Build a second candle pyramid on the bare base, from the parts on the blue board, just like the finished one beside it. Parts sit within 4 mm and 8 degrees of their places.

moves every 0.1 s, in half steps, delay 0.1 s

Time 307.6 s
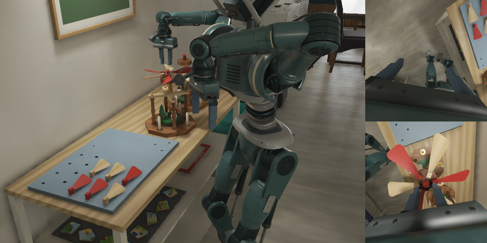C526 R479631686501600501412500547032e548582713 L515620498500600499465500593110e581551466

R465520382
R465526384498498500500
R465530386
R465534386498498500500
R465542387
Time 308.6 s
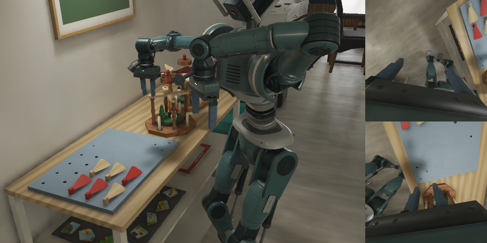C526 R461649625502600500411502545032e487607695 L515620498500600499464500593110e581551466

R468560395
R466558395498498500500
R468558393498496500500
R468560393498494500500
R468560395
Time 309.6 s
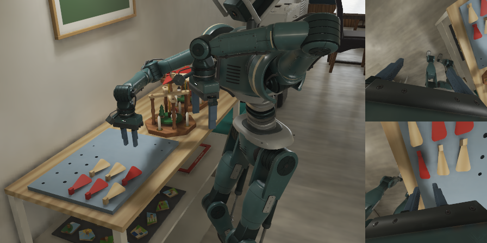C526 R445680569503600500409503541032e466626641 L515620498500600499465500593110e581551467

R475570429
R485570464
R493550489
R496522501
R498504500
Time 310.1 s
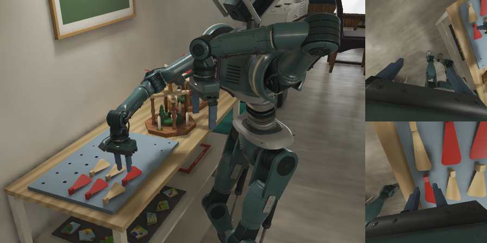C526 R441696554503600500409503541032e470631621 L515620498500600499465500593110e581551467

hold
hold
R498526496500502500500
R495554493
R497564492500502500500
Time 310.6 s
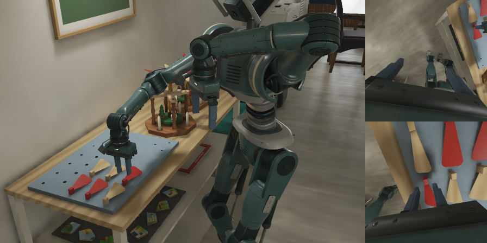C526 R440701553503600499409503542032e471632621 L515620498500600500465500593110e581551467

R498552496
R500530500
R500512502500500500467
hold
hold
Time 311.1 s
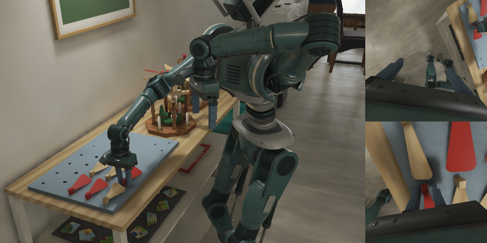C526 R440710553503600499409503542024e474635616 L515620498500600500465500593110e581551467

hold
hold
hold
R498494500
R498476500
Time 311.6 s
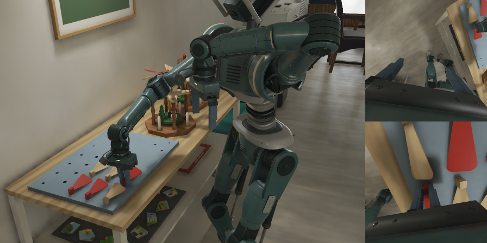C526 R440710552503600499409503542014e474635616 L515620498500600500465500593110e581551467

R498452502
R499420510
R501398522
R504394544
R508400565
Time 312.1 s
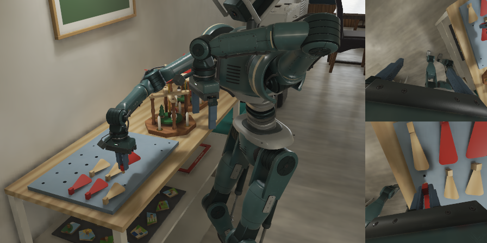C526 R440691556502600499409502542014e469630623 L515620498500600500465500593110e581551466

R511414585502502498500
R511428599
R512436607502502498500
R512440611502502500500
R514444611
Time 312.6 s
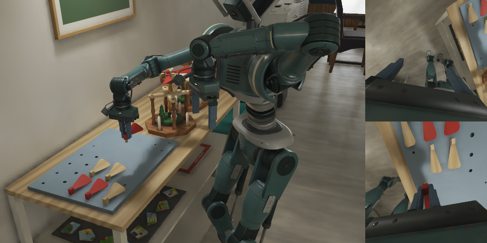C526 R442671580502600499410502544014e465622648 L515620498500600500465500593110e581551466

R514444611502502498500
R512442611502502498500
R512442611
R512442611502502498500
R512442611
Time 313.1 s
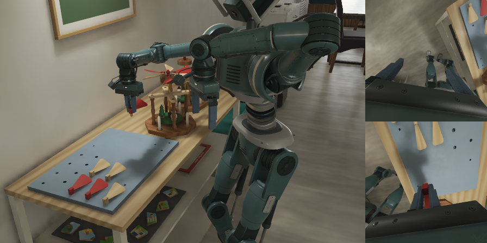C526 R445656609502600500411502545014e472614675 L515620498500600500465500593110e581551466

R512442611502502500500
R512444609
R512444609502502500500
R514446611
R516450613502502498500
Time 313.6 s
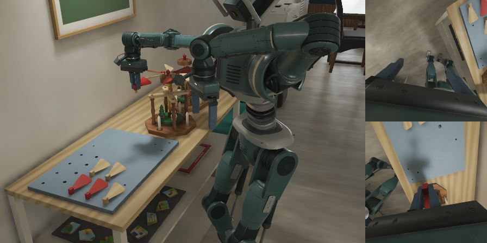C526 R448640638502600501412501547014e488603696 L515620498500600500465500593110e581551466

R519456615
R521462616500502500500
R523466618502502500500
R527470617502502500500
R529476617502502500500
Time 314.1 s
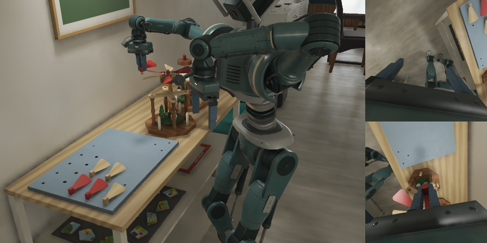C526 R454630669503600501412502548014e510594709 L515620498500600500465500593110e581551466

R531484619502504500500
R534490621e576476510
R535494618e571486507
R537496618502502502500
R543498617
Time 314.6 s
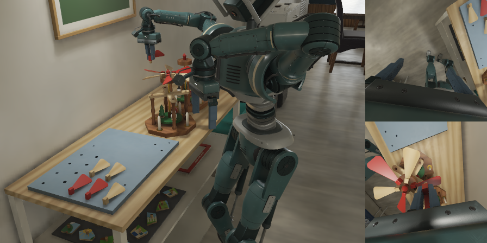C526 R462626701502600502413501550014e531587714 L515620498500600500465500593110e581551466

R547498615502502500500
R551496612
R555496612502502500500e536498497
R558494609502502500500
R564494607502502500500
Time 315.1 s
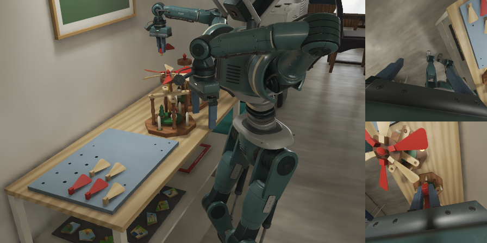C526 R475626731502600502414501552014e545584713 L515620498500600500465500593110e581551466

R570492602504504499500
R573490599504506499500
R577492597e518498496
R579496595e508500499
R580510593e502506502
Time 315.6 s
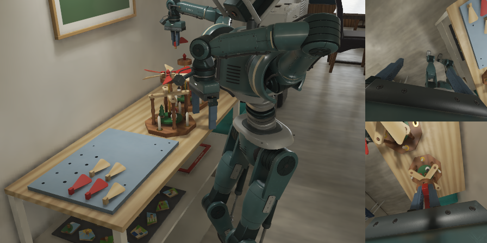C526 R494624758502600503416500554013e551582712 L515620498500600500464500593110e581551466

R576526587e496510502
R555550564e498520502
R531570538e499526504
R512570517e502528504
R502556504e506526501
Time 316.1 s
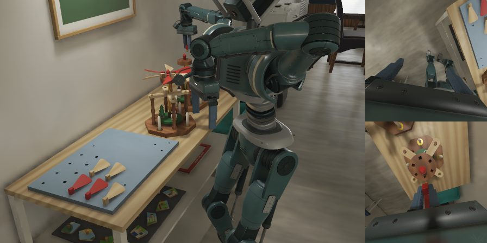C526 R509636775503600504416500554014e551586713 L515620498500600500465500593110e581551466

R500530500
hold
hold
R498500498
hold
hold
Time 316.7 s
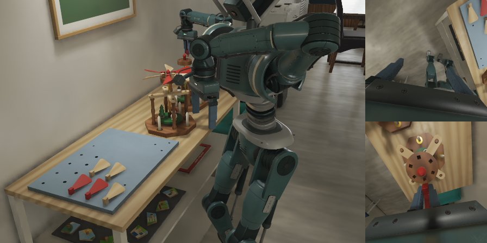C526 R509641775502600504416500554014e552590713 L515620498500600500465500593110e581551466

hold
R500500498
R497502494
R495504493
R495506491
R495506491
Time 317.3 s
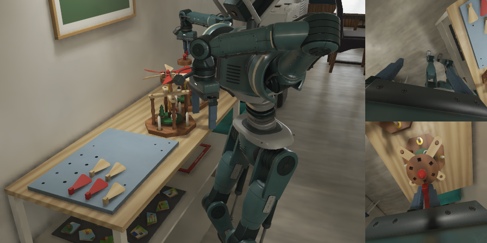C526 R508642774503600504416500554014e552590713 L515620498500600500465500593110e581551466

R499506496
hold
R502504502
R500506502
R500506502
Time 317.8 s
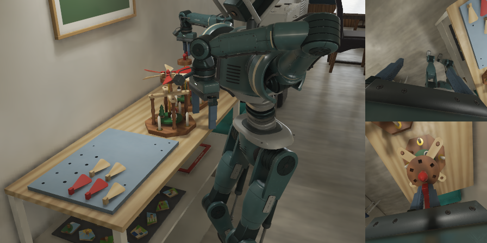C526 R508643773502600504416500554014e553590713 L515620498500600500465500593110e581551466

R500504502
R502504502
R500504500
R500506498
R498506498
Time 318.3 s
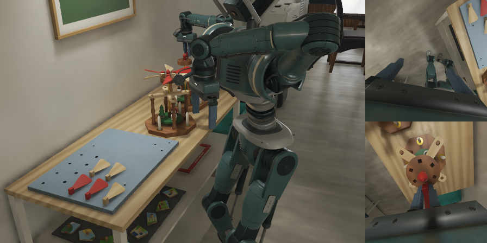C526 R508644773502600504416500554014e553591713 L515620498500600500465500593110e581551466

R500508500
R500510500
R500512500
R500510500
R500506500
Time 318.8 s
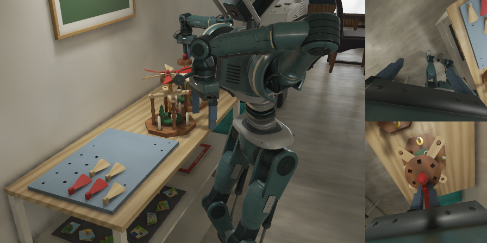C526 R508647773503600504416500554014e553591713 L515620498500600500465500593110e581551466

hold
hold
R500502500502500500510
R500502500502500500506
hold
hold
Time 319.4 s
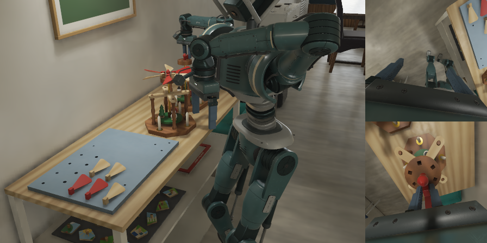C526 R508647773502600505416499554020e554591713 L515620498500600500465500593110e581551466

R500492500
R500466500498500500500
R497436494498500500511
R487418473
R473420447500498500500e515474494
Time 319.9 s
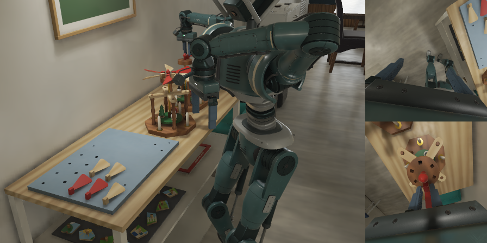C526 R508641773502600504416500554023e553589712 L515620498500600499465500593110e581551466

R457444419
R449474400498498500500
R444496390498498498500
R441508389498496500500
R441510387e496506502
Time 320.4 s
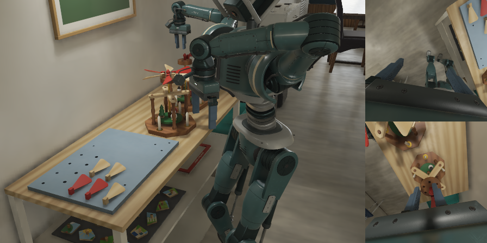C526 R497628752503600504415500553031e558584711 L515620498500600499465500593110e581551467

R441510387496498501500e485510506
R441510389496498501500
R439508389498498500500
R441506387498498500500
R441504387498496500500
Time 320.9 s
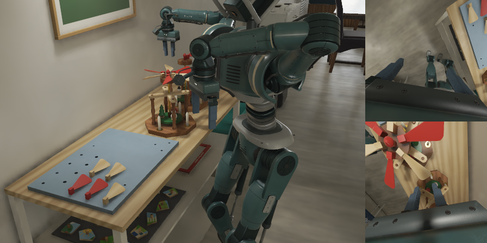C526 R482630722502600503414501551031e554585712 L515620498500600499465500593110e581551467

R441504389e433510511
R441502389496498501500e425518510
R441502389496498501500
R441504389498496500500
R443508388
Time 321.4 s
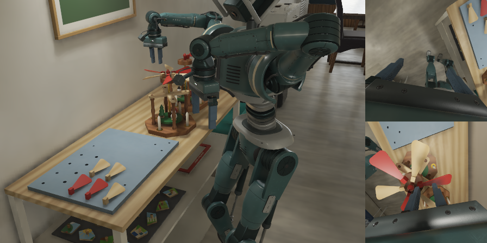C526 R467631692502600502413501549031e536587714 L515620498500600499465500593110e581551467

R444514390498498500500
R444520390496496501500
R444530394496496501500
R449548402498496500500
R455570413
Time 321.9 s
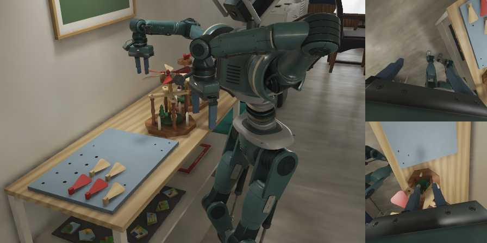C526 R452635663503600500411502546031e508595709 L515620498500600499465500593110e581551467

R465592434
R476610457
R487620475e480524484
R494616485e487518490
R497598492e491518491
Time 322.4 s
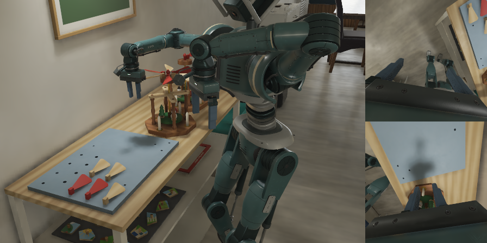C526 R444660647503600500411503545031e494604701 L515620498500600500465500593110e581551467

R498572498
R500538502
hold
hold
hold
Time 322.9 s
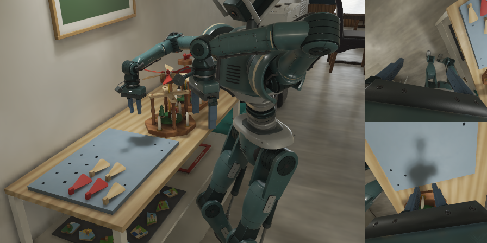C526 R443676646502600500411502545031e493607699 L515620498500600500465500593110e581551466

R500500500
hold
B503503500
B510509500
B519517501
B527524501
B533529502
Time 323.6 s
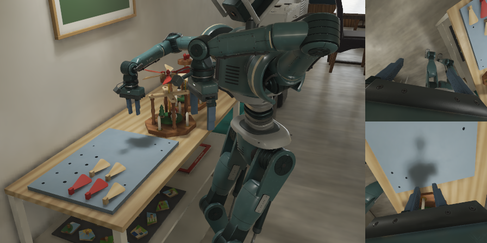C526 R441676642502600500411502545031e491607695 L513620494500600499464501593110e579551462

B536532502
B537533501
B534531501
B529526501
B522519501
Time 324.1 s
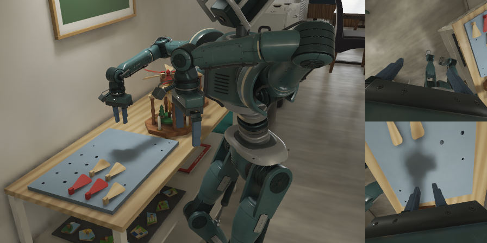C526 R429676619502600500410502544031e478607673 L501620471500600500464500593110e568551440

B514512500
hold
hold
hold
hold
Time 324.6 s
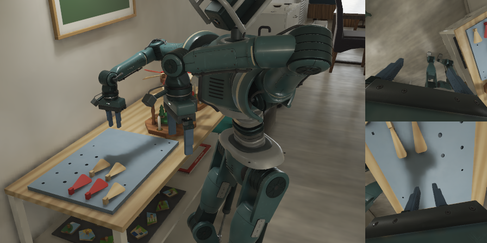C526 R425676611502600500410502544031e474607665 L497620464500600500464500593110e564551433

hold
hold
hold
R487508473
R471516443500498500500
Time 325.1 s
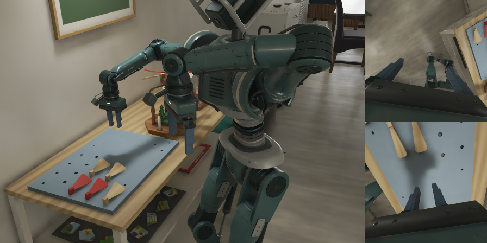C526 R425676611502600500410502544031e474607665 L498620464500600500464500593110e564551433

R457524415498496500500
R449530400498496500500
R446532390498496500500
R445534388
R446536392
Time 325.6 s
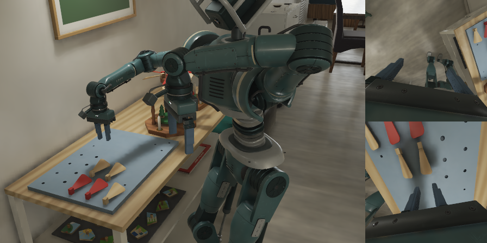C526 R414682589503600499409503541031e460617647 L498620464500600499464500593110e564551433

R449542400
R465554432
R482560466
R493542491
R498516498
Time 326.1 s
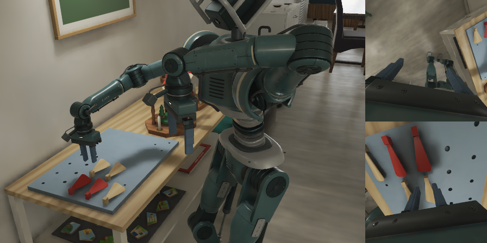C526 R404695568503600499409503541031e451625624 L497620464500600500464500593110e564551433

hold
R500500500500500500500
hold
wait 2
R502526502500502500500
R504552503
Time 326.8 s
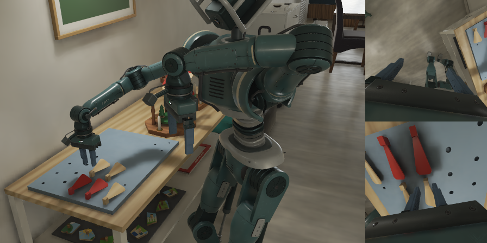C526 R404697568503600499409503541031e451626623 L498620464500600500464500593110e564551433

R504560503
R500550502
R500530500
R502512500500500500469
hold
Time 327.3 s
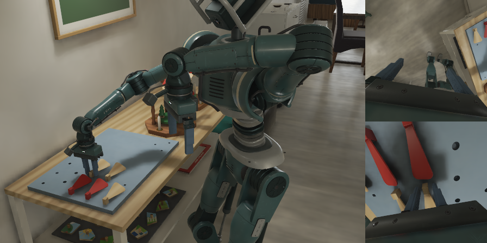C526 R404709568503600499409503542031e453631620 L498620464500600500464500593110e564551433

hold
hold
hold
hold
R498496500
R498480502
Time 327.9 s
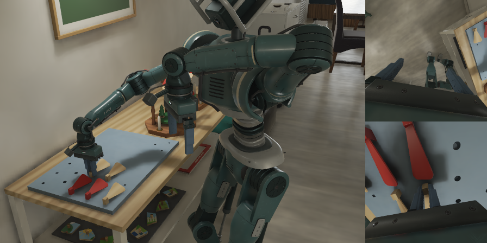C526 R405709568503600499409503542013e453631620 L498620464500600500464500593110e564551433

R501460504500504500500
R509442523500514502500
R522434546502526500500
R535442570502538498500
R543454585500548498500
